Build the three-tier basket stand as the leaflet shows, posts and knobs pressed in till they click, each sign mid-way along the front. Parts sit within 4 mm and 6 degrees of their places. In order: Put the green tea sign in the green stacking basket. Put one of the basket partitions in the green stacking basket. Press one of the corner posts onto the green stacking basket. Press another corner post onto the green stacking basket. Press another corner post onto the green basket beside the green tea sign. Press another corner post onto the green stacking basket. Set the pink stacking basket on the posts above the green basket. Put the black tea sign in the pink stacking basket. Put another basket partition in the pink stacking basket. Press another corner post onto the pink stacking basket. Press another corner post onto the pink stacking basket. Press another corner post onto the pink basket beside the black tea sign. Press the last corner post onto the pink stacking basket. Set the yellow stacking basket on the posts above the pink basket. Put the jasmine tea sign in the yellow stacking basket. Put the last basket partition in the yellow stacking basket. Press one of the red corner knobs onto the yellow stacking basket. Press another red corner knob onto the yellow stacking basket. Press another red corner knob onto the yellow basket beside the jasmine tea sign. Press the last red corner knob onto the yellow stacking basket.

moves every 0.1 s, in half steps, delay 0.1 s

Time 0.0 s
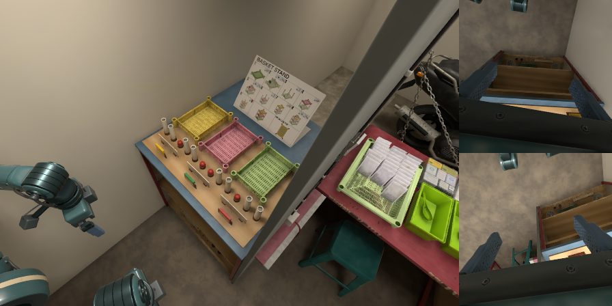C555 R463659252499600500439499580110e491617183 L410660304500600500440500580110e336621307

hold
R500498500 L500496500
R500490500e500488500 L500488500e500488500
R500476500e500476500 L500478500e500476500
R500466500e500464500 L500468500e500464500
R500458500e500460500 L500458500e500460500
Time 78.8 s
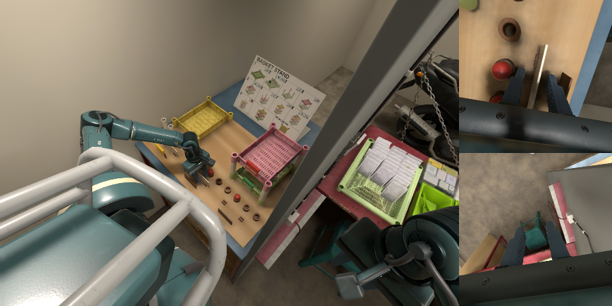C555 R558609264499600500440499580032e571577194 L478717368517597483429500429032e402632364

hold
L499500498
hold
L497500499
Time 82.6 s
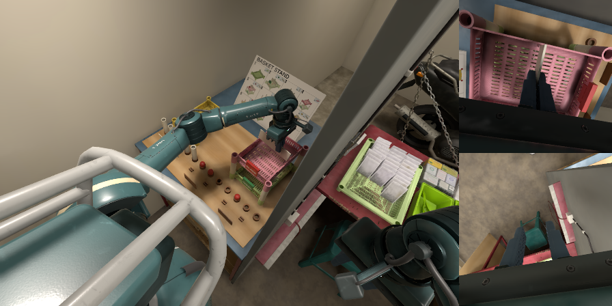C555 R557609264499600500440499580032e571577194 L553667374512599488429500429002e475628363

L499512503
L500512500
L499510498
L503508497
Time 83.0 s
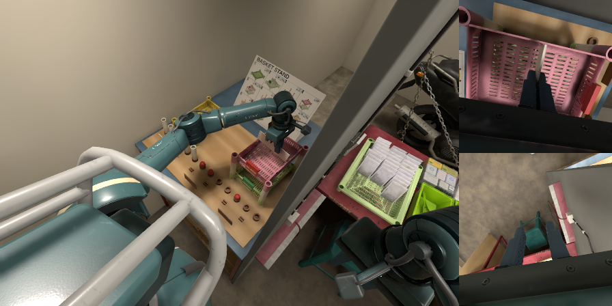C555 R558609264499600500440499580032e571577194 L553670375512599488429500429002e475629363

L505506496497500499500
L504506499494500496500
L498506501493500492500
L497506503494500494500
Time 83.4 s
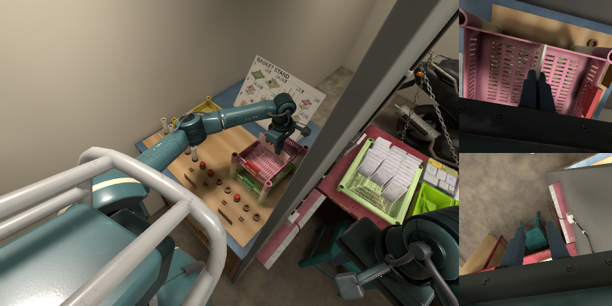C555 R558609264499600500440499580032e571577194 L554671374514598486429500429002e474631363

L498508501494500496500
L500510500
L500512500
L498512501
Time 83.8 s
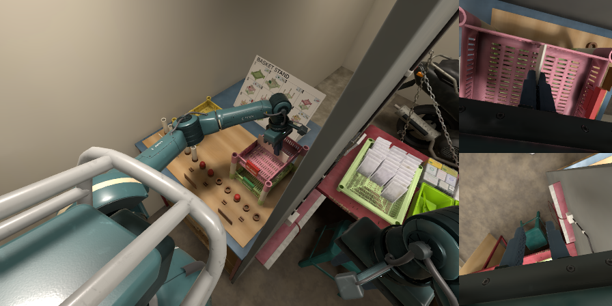C555 R558609264499600500440499580032e571577194 L553673374517597483429500429002e473632363

L498512501
L500512500
L500512500
L500512500
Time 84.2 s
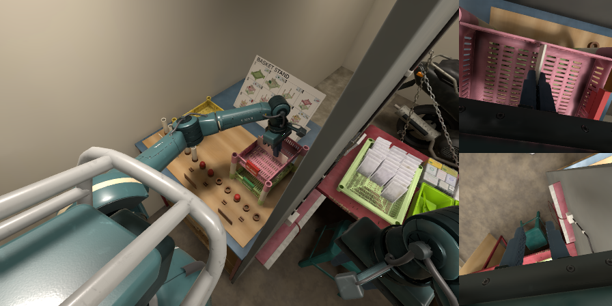C555 R558609264499600500440499580032e571577194 L553676374516597483429500429002e473633363

L501512502
L501512502
L500512500
L500512500
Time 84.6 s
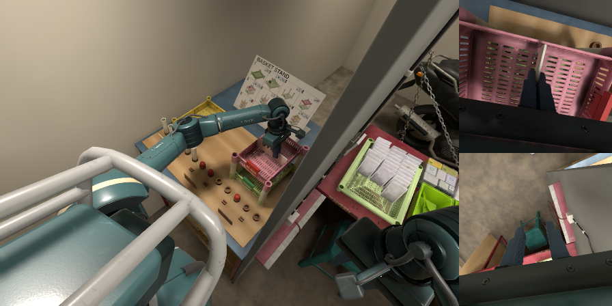C555 R558609264499600500440499580032e571577194 L553678375516597483429500429002e473634363

L500512500
L500512500
hold
hold
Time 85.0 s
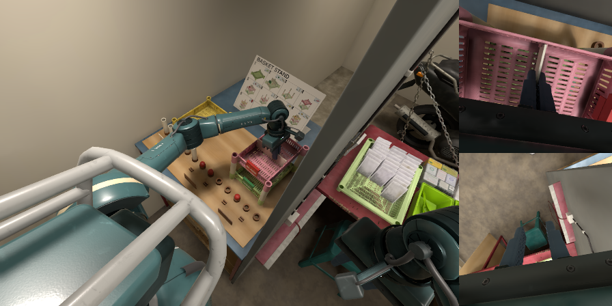C555 R557609264499600500440499580032e571577194 L553680375517597483429500429002e472635363

L500502500501500502540
L500502500501500502540
L500502500500500500540
hold
